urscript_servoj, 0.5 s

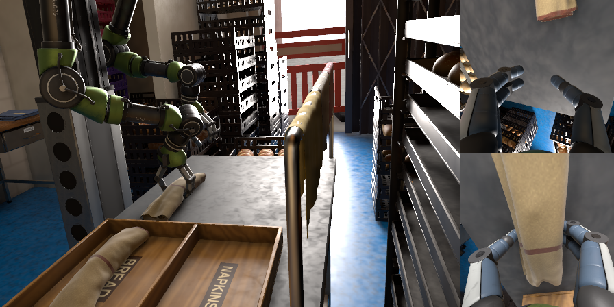R joints -41 -14 87 26 -102 42, 209 -46 22, 1 0 -100, 100 -4 1, 52, tips 0 -34 145, 12 34 146, -12 35 146. L joints -7 -40 121 -2 -97 -8, 225 199 121, 39 -11 -91, -88 23 -41, 43, tips 0 31 145, 12 -30 147, -12 -30 146. Torso joints 836. Base. Camera 716 -1063 470, -29 91 -29, 96 28 -8
servoj([-0.7205, -0.2436, 1.5112, 0.4615, -1.7793, 0.7372]) # right
rq_move(151) # right
set_thumb([0.000, -0.034, 0.145]) # right
set_index([0.012, 0.034, 0.146]) # right
set_middle([-0.012, 0.035, 0.146]) # right
servoj([-0.1147, -0.6980, 2.1082, -0.0345, -1.6845, -0.1428]) # left
rq_move(167) # left
set_thumb([0.000, 0.031, 0.145]) # left
set_index([0.012, -0.030, 0.147]) # left
set_middle([-0.012, -0.030, 0.146]) # left
set_torso([0.836])
set_base([0.000, 0.000, 0.0000])

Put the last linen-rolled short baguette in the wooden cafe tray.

servoj([-0.7251, -0.2465, 1.5096, 0.4654, -1.7762, 0.7400]) # right
rq_move(181) # right
set_thumb([0.000, -0.010, 0.138]) # right
set_index([0.012, 0.014, 0.142]) # right
set_middle([-0.012, 0.014, 0.142]) # right
set_base([0.000, 0.000, -0.0001])
